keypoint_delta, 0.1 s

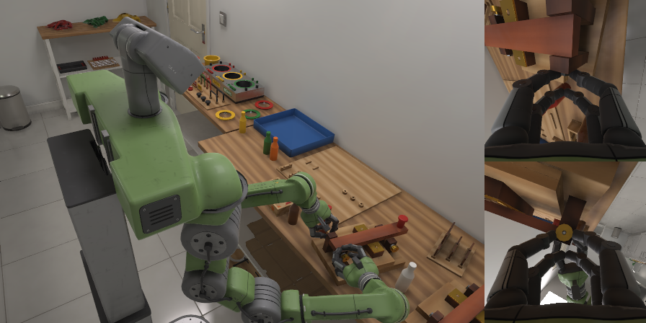R 350 853 689, -13 39 91, -89 36 -28, 20, tips 18 -19 146, 18 17 146, -18 7 143, -18 -7 143. L 317 868 802, 49 86 15, -82 51 -27, 9, tips 18 12 146, 18 -13 146, -18 -7 146, -18 4 146. Base. Camera 961, 2 59 80, 100 -4 0

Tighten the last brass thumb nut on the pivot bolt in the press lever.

R534498510439524482463488489t500508498i500490497m500497499r500503499 L501500500507496503491506498t500494498i499510496m500510496r500491496 B500500500
